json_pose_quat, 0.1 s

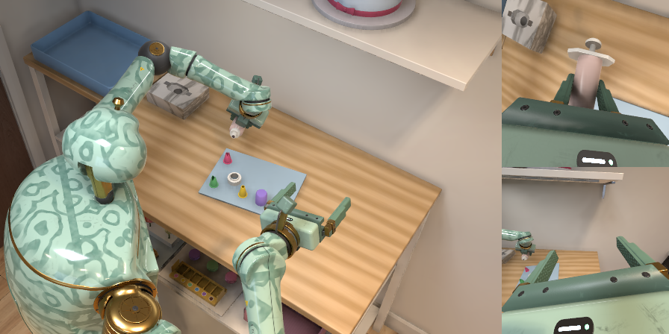R 476 -178 463, 80 59 -11, 60 -76 26, 110. L 528 418 119, -2 53 -85, 74 -57 -37, 41. Base. Camera 87 -813 1345, 24 63 -74, 94 -33 3
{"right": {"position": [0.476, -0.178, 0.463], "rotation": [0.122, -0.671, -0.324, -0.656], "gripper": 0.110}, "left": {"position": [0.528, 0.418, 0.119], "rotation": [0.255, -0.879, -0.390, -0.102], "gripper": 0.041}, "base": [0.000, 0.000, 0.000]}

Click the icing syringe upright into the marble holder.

{"left": {"position": [0.520, 0.454, 0.131], "rotation": [0.269, -0.936, -0.204, -0.094], "gripper": 0.031}}
